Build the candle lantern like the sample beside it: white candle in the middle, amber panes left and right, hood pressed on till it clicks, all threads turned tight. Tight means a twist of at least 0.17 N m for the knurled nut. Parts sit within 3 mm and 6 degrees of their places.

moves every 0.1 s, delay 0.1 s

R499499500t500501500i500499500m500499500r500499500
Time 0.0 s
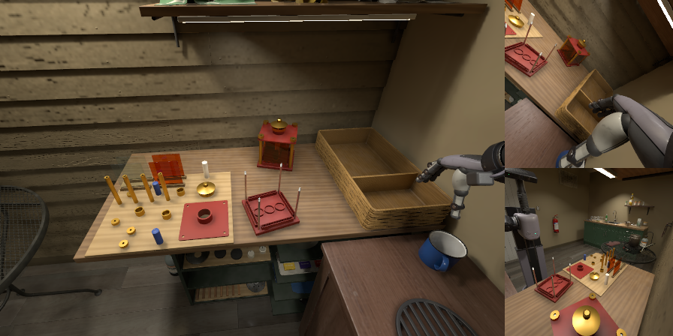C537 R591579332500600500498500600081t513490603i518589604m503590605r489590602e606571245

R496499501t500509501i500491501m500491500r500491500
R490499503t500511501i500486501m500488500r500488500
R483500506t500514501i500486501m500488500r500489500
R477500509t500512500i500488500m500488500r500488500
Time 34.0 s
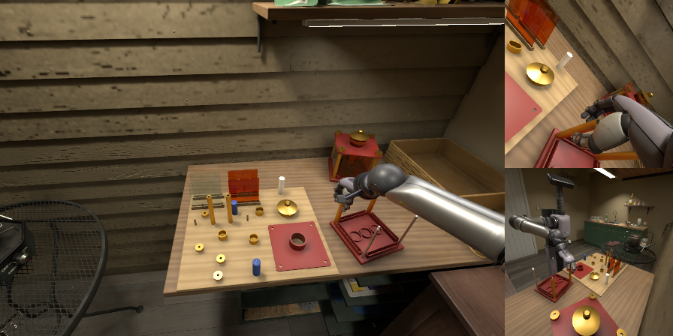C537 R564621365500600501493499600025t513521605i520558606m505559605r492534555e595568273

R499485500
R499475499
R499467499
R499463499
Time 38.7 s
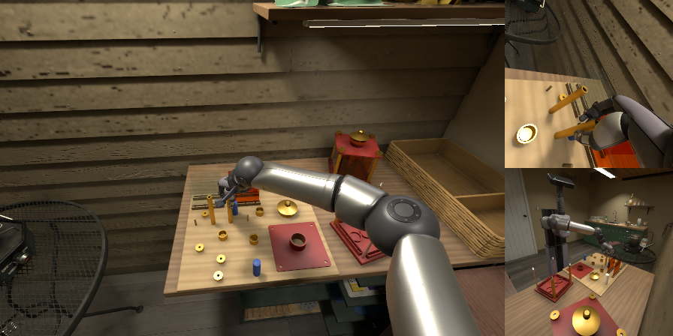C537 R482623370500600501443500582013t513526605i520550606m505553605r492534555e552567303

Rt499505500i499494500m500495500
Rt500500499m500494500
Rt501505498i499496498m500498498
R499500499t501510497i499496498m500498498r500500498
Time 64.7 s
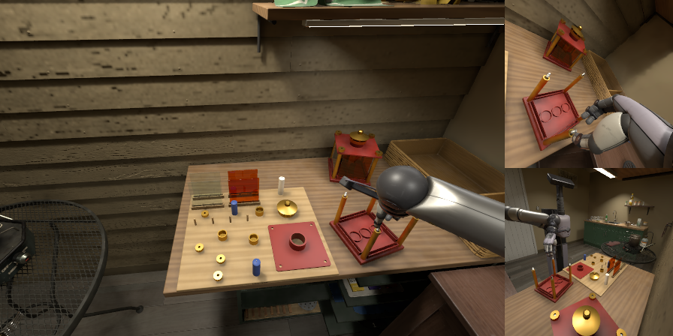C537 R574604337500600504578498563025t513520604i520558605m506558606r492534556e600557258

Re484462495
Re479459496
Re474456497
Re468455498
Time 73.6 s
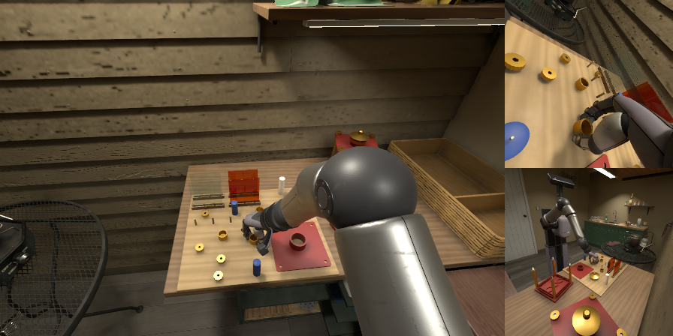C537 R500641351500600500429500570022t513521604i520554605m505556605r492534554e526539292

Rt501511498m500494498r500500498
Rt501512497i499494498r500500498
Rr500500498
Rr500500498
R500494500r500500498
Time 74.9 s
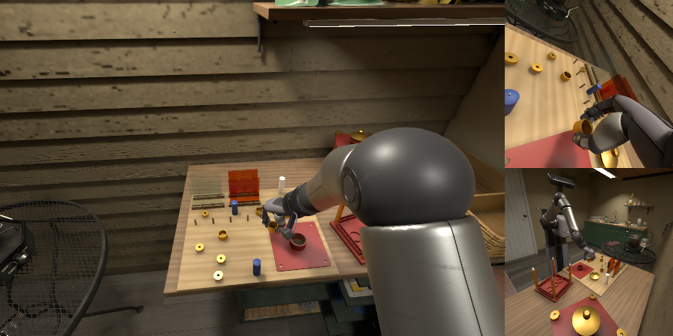C537 R518626353500600500433500574021t513521604i520553605m505556605r492535547e532529285

R559469503500504500500r500501500e518490492
R559469503500504499500i499492498m500492497
R558469503500504499500
R558470503500504500500
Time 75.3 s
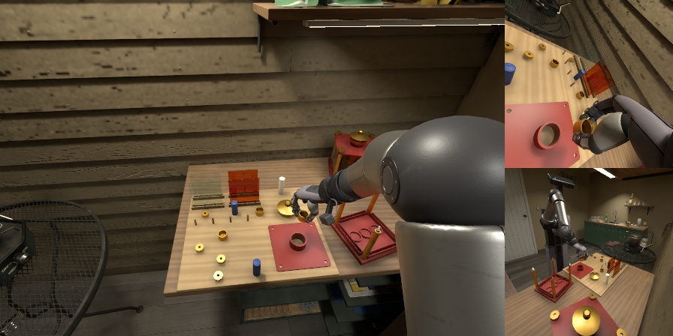C537 R536617354499600500436499576020t513521604i520553605m505556605r492536547e536527283

R558470503500504500500
R559471503500504500500e521502499
R559475503500504499500
R559488503499504499500
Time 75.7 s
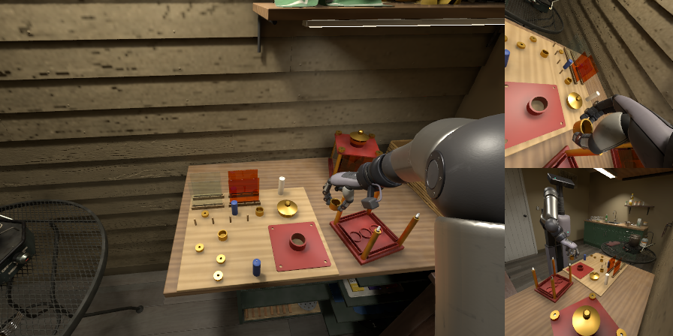C537 R558606355499600500440499580020t513522604i520553605m505556605r492536547e545526282

R559503504500505499500
R554518503500504500500
R546526502500504500500e529524513
R531524501
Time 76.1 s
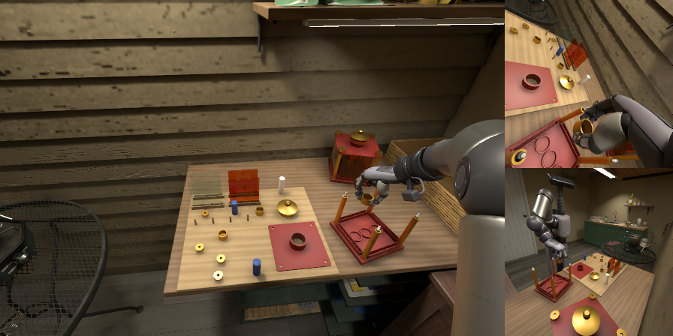C537 R576606356500600500443500582020t513522604i520553605m505556605r492536547e554530284

R517517500
R507510500t500511497i499494498m500494498
hold
R500502500
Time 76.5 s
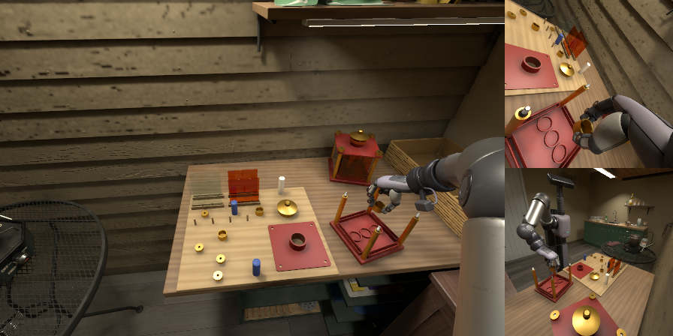C537 R584614356499600500445500583021t513521604i520553605m505556605r492536547e560536287

hold
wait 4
R498498499
hold
hold
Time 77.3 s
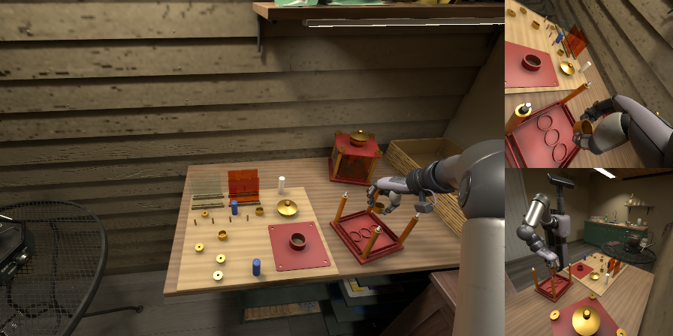C537 R584614356500600500445500583021t512521604i519553605m505556605r492536547e560536287

hold
hold
R498504497501500499500
R498512495
R498525495
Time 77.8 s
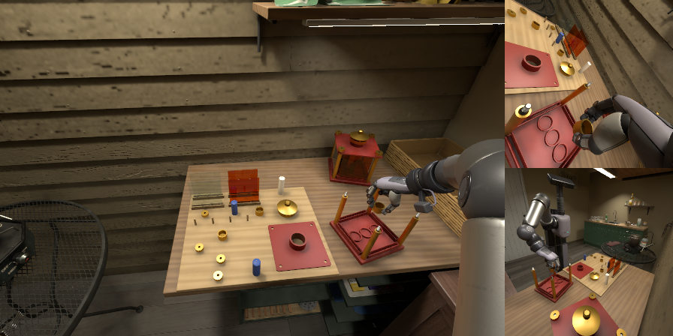C537 R584614356500600500445500583021t512521604i519553605m505556605r492536547e559536287

R499536497
R499544499501500500500
R499545499e511523511
R499537499
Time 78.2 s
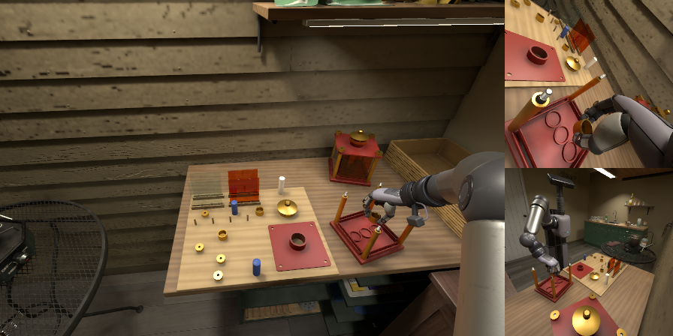C537 R584627355500600501445500583021t512521604i519553605m505556605r492536547e564542289

R499525499
R499514499
R499506499
R499502499
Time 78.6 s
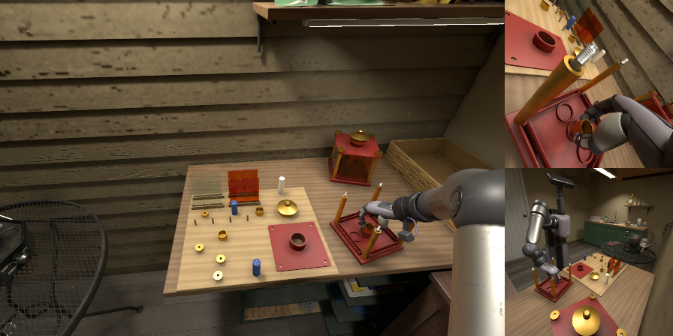C537 R584636355500600501445499583021t512521604i519553605m505556605r492536547e565546291

hold
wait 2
R499500499
R498501500502500501500
R498502500
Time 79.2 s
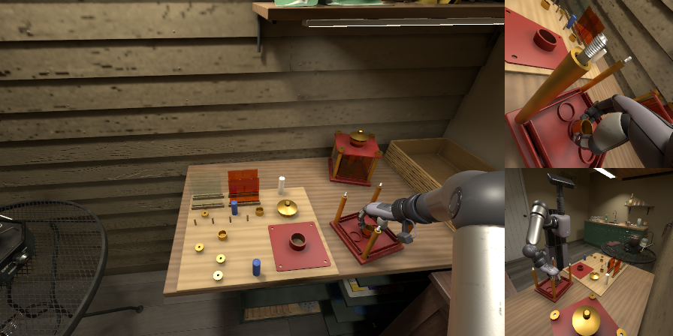C537 R584637355500600501445499583021t512521604i519553605m505556605r492536547e565546291

R499503500
R499503499
R499503499
R499503499
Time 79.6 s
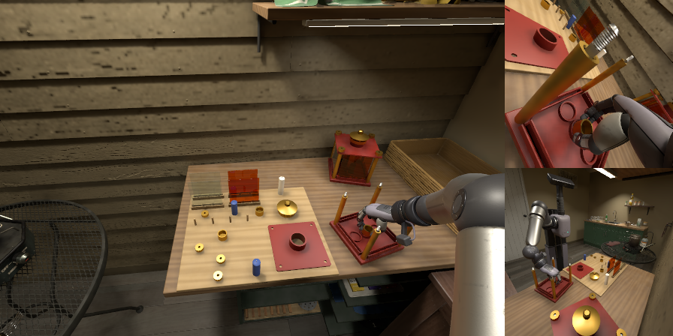C537 R584638356499600503445497583021t512521604i519553605m505556605r492536547e566547291

R499504499
R499504499
R499498499t501513497m500493497
Ri500493498m500492497
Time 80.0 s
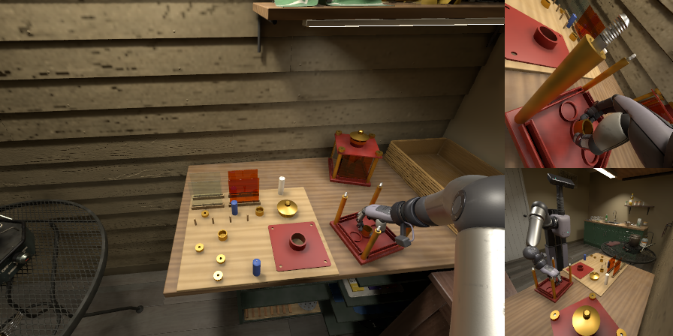C537 R584639356500600503445497583021t511521604i519553605m505556605r492536547e567548291

hold
R499498499t502514497
hold
hold
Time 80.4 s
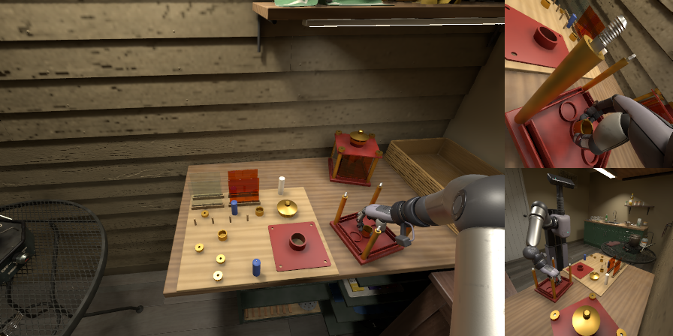C537 R584638356499600503445497583020t512521604i521552605m505556605r492536547e567547291

R499496499t502511498i498495499m500493498
R499494499
R499491499
R499491499t501512497i499495498
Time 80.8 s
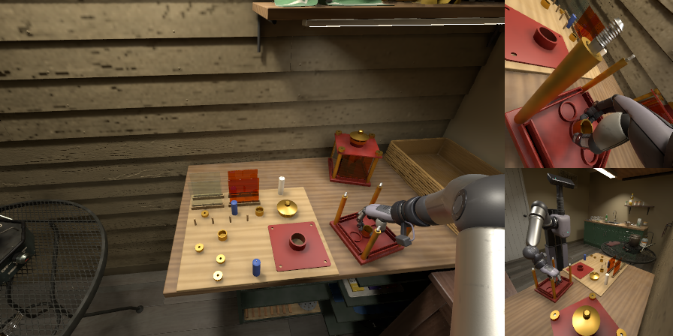C537 R584638356499600503445497583021t513521605i520553605m505556605r492536547e567547290

hold
R499498499
hold
hold
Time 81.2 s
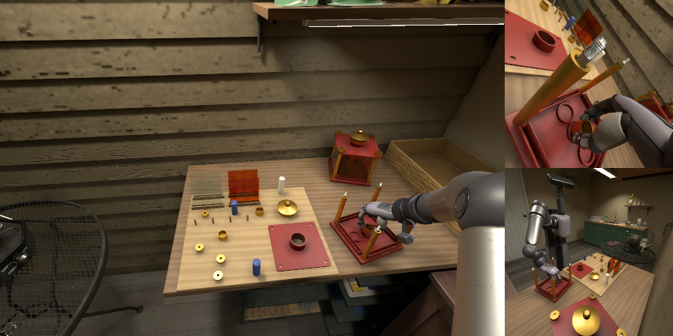C537 R584636356499600503445497583021t513521605i520553605m506555605r492536547e566546290

hold
hold
R499501499500500497500
R498503500500500494500
R498504500500500494500
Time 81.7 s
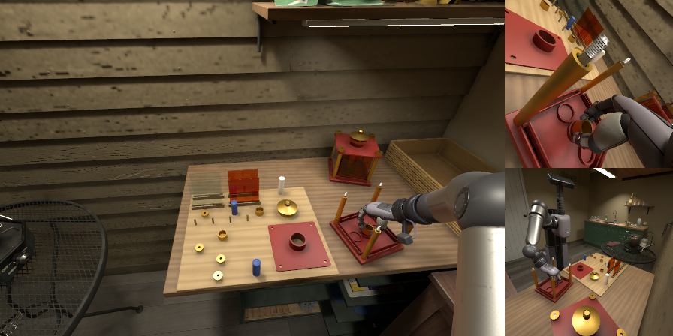C537 R584637356501600503445498583021t513521605i520553605m506555605r492536547e566546290

R498504500
R499504499500500498500
R499504499
R499504499
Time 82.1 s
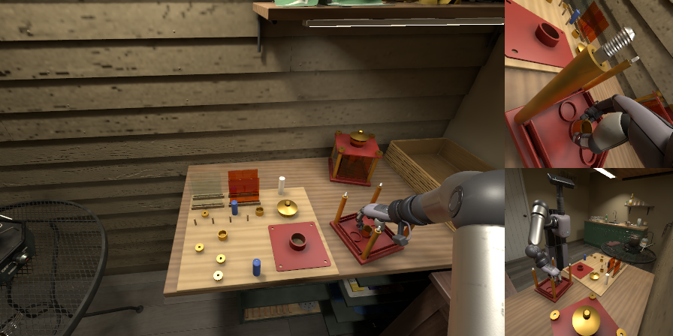C537 R584638356506600503445501583021t513521605i520553605m506555605r492536547e565546291

R499504499
R499498499t501514496i499494498m499492496
hold
hold
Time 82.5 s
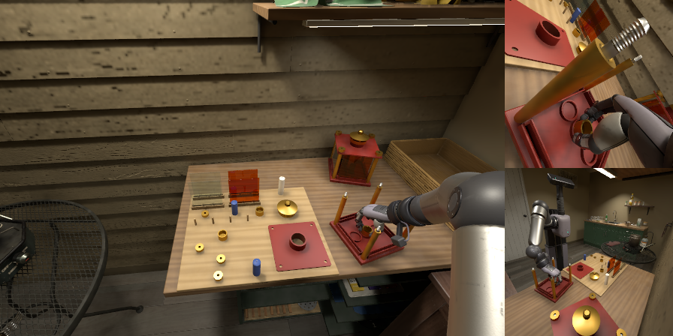C537 R584639356506600503445501583020t512521605i519553605m505555605r492536547e565546291

Rm500493497
hold
hold
R499496499t501511497i500495499m500494498
R499494499
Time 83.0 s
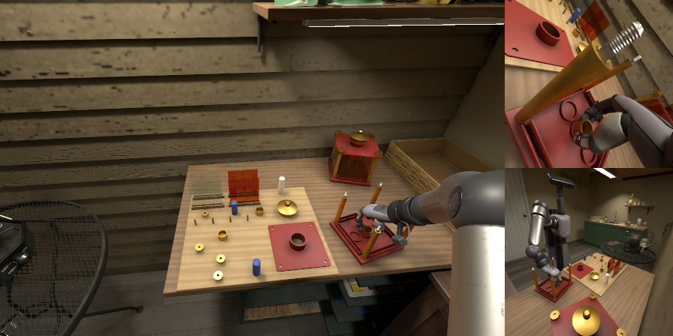C537 R584639356506600502445501583020t512521604i519553605m505555604r492536547e565546291

R499492499
R499491499
hold
R499497500
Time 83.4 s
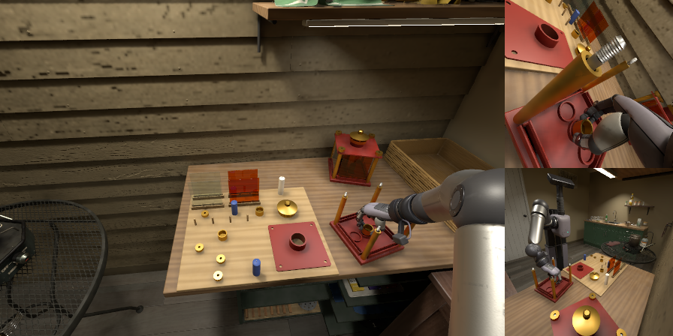C537 R584636356506600503445501583021t513521604i520552605m505555605r492536547e564544290

hold
hold
hold
hold
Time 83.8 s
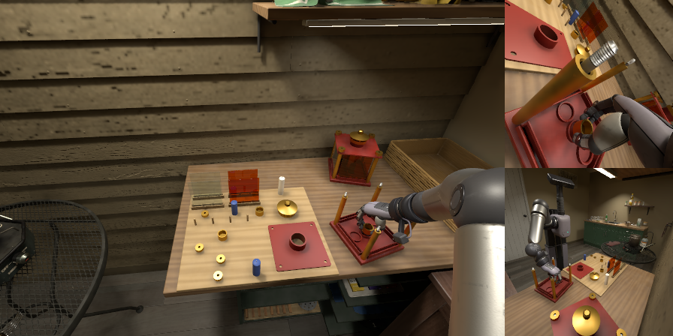C537 R584636356506600503445501583021t513521604i520552605m505555605r492536547e564545290

R499500499499500500500
R499502500498500501500
R499504501496500502500
R499505501
R499505500
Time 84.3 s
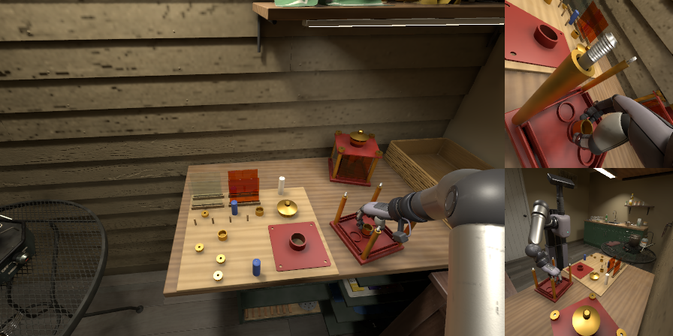C537 R583637356504600500445503583021t513521604i520552605m505555605r492536547e564546291

R499504500
R499504499
R499504499
R499504499
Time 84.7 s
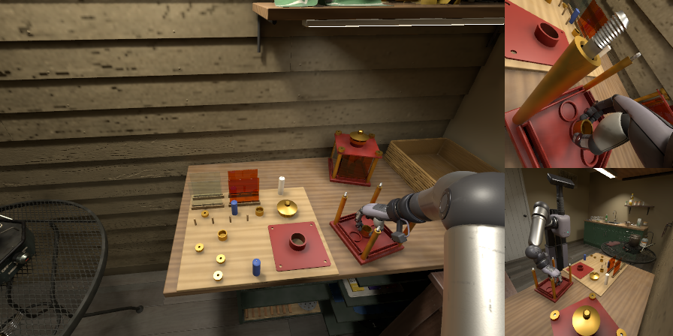C537 R583639357504600499445503583021t513520604i520552605m505555604r492536547e564548292

R499499499t501514497m500494498
hold
hold
Ri499495498
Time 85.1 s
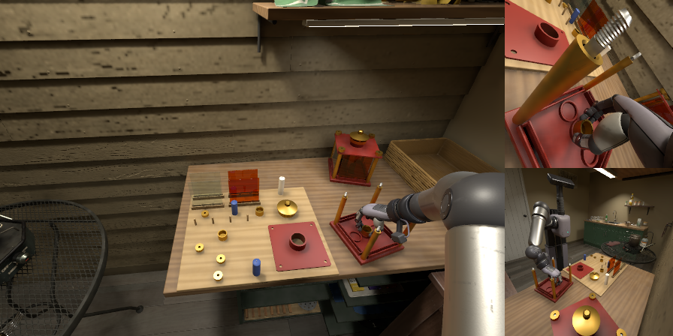C537 R583639356504600499445503583020t513521604i520552605m505555604r492536547e564548292

hold
hold
R499497500t501512497i499496499m500495498
R500495500
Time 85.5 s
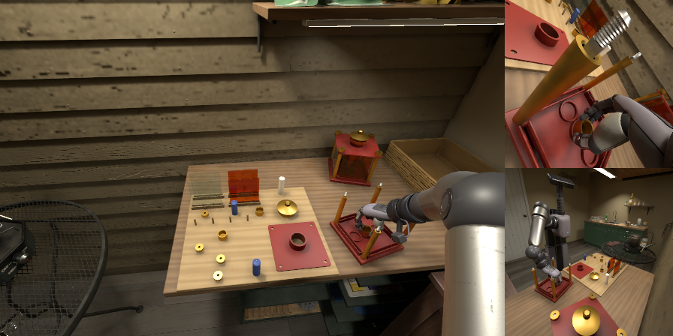C537 R583639356504600499445503583020t513521604i520552605m505555604r492536547e564548292

R500492500
R499491499
hold
R499497499
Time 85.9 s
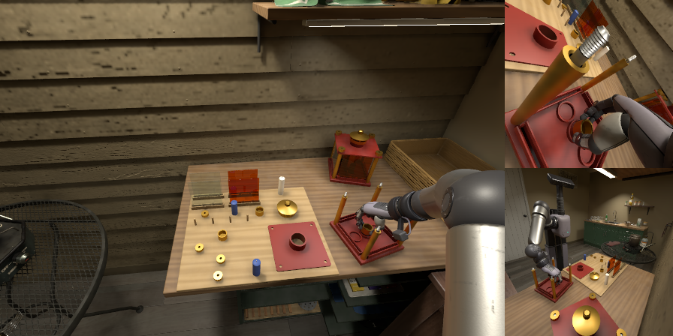C537 R583637356504600499445503583021t513521604i520553605m505555604r492536547e564547292

hold
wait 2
R499499499
R499500497502500501500
R500501496504500501500
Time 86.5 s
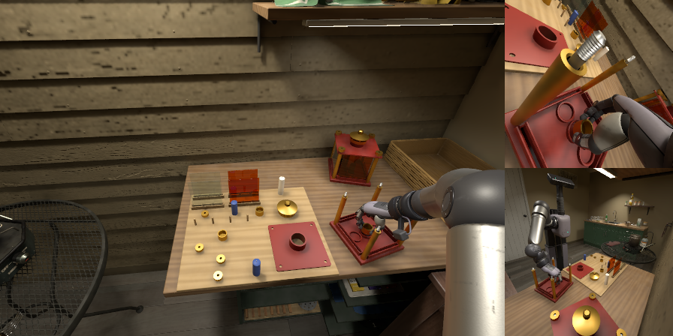C537 R584637356504600499445503583021t513521604i520553605m505556604r492536547e564546292

R500502496504500501500
R500502498503500501500
R499503498
R499504499
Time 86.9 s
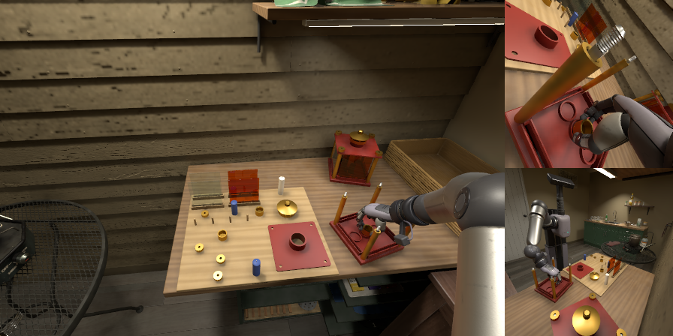C537 R584638356502600503445499583021t513521604i520553605m505556604r492536547e567546290

R499504499
R499504499
R499499499
Rt501513497i499494498m500493498
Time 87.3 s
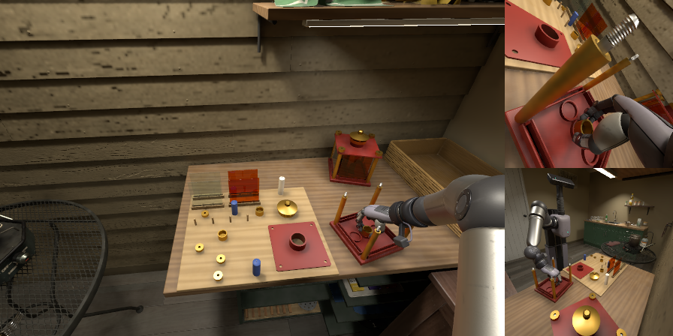C537 R584639356502600503445498583020t513521604i520553605m505556604r492536547e567547290

hold
hold
hold
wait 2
R499500499t501511498m500494498
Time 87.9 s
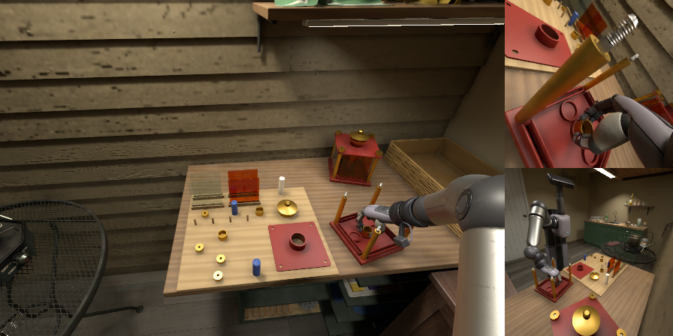C537 R584639356502600503445499583020t513521604i520552605m505555605r492536547e567547290

R499501499500500499500
R499502500
hold
R499499499500500500500t502515496m500493497
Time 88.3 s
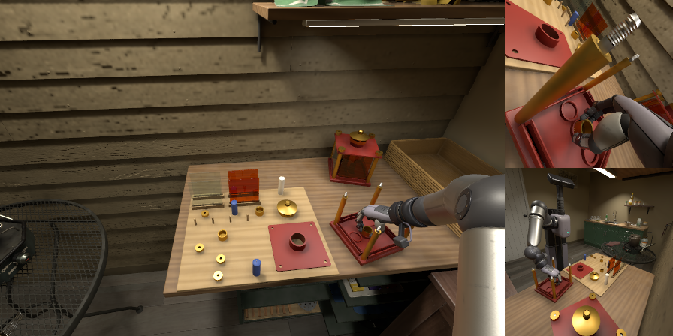C537 R584639356503600503445499583021t513520605i520552604m505555605r492536547e567547291

hold
Rm500494498
Rt501515496
hold
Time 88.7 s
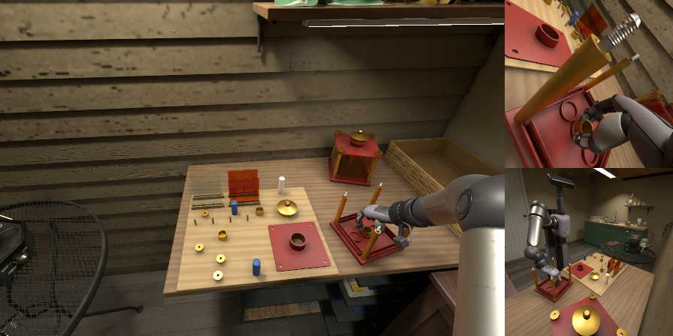C537 R584639356502600503445499583020t513521605i520552605m505555605r492536547e567547290

hold
Rt501508498i499497499m500496499
Rt500501500i500499500m500499500
Rt500499500i500501500m500501500
